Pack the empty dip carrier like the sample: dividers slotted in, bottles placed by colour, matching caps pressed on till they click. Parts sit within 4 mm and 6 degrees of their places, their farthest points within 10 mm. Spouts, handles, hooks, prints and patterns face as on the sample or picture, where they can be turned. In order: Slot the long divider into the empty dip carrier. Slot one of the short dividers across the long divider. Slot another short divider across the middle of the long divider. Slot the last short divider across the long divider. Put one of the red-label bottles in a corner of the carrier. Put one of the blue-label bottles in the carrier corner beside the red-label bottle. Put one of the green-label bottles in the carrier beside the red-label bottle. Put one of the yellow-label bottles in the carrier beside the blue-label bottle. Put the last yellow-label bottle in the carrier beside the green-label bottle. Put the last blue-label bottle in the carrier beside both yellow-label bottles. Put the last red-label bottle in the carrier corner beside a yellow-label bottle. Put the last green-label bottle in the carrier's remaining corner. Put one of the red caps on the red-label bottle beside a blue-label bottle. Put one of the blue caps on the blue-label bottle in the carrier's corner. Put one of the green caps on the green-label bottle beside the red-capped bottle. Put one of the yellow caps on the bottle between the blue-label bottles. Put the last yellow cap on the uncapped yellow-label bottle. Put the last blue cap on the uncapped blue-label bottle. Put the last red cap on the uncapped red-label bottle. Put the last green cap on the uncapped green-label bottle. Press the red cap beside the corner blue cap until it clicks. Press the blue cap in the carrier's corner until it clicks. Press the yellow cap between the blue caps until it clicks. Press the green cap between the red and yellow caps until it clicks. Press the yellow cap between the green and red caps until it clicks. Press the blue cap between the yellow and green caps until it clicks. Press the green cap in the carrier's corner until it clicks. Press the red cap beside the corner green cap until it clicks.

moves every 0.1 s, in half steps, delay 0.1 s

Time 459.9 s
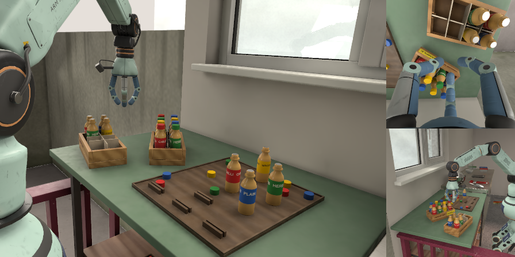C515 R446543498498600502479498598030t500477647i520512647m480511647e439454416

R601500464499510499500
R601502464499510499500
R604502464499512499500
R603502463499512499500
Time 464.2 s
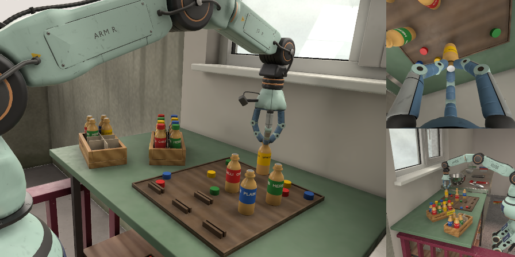C515 R558555457501600500520500598013t500486647i512508647m487508646e492476402

R409450518500486500500t500514493i484490491m516491491
R401468521499486501500t500512494i487491493m513492493
R397480523499486501500t500513493i485490491m515491491
R397486523499484501500t500512494i487491492m513492492
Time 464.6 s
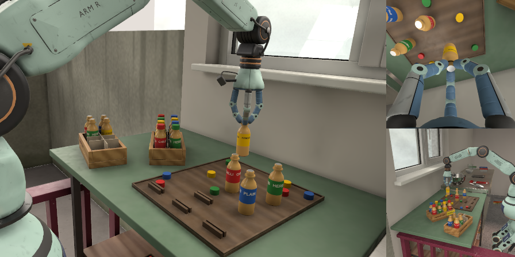C515 R539544461502600500512499599012t500486647i512507647m487508646e480460401

R395486522500484500500t500513493i485490491m515491491
R395488522501484501500t500512494i487491492m514492492
R394488523500484503500
R394488523499486501500t500513493i485490491m515491491
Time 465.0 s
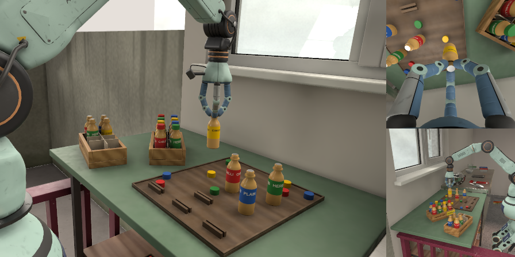C515 R517541466502600501500499600012t500487647i512507647m487508646e468450400

R394488523499486501500t500515492i483489489m517490489
R397488523500484500500t500513493i485490491m515491491
R397486523500484500500t500514493i483489490m517490490
R394486523500484503500t500513493i485490491m515491491
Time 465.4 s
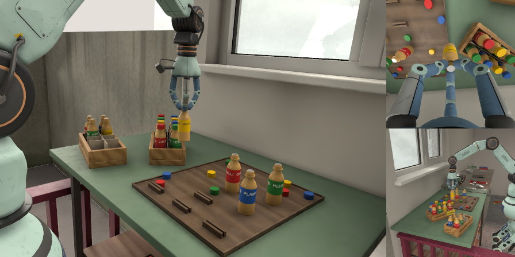C515 R494539472502600500488500599012t500487647i512507647m487508646e458444399

R395488522500486503500t500512494i487491492m513492492
R397488523499486501500
R397488523499486501500i486491492m514492492
R397490523500484500500
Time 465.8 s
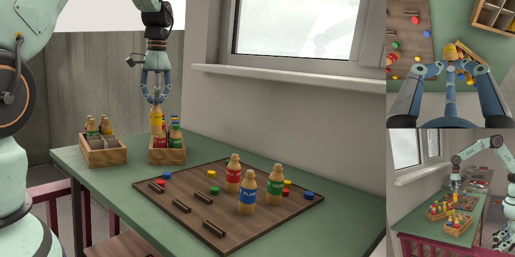C515 R471536477501600500477500597012t500487647i512507647m487508646e449441399

R397490523501484501500
R395488522500484503500i487491492
R395490522499484501500
R397498523500486500500i486491492
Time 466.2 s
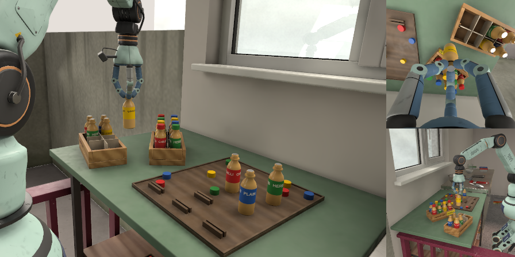C515 R448534482501600500466500594012t500487647i512507647m487508646e440440401

R398506524501486501500
R410524519501488501500
R430542515500490500500i487491492
R459550509499494501500
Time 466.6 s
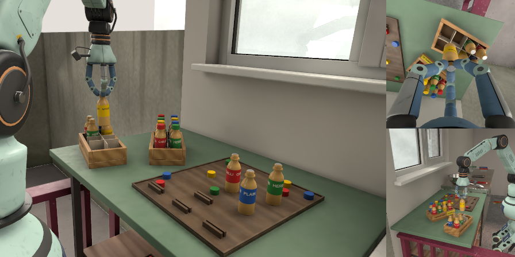C515 R426535487501600501456500590012t500487647i512507647m487508646e432443405

R483546504
R497528500501498501500
R499510499
hold
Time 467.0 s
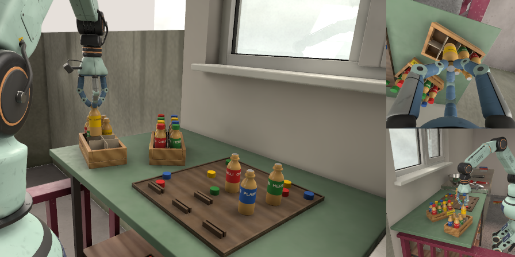C515 R421544488501600500454500589012t500487647i512507647m487508646e430447409

hold
R504506501500496506500
R506516502500494508500
R504532501499496507500
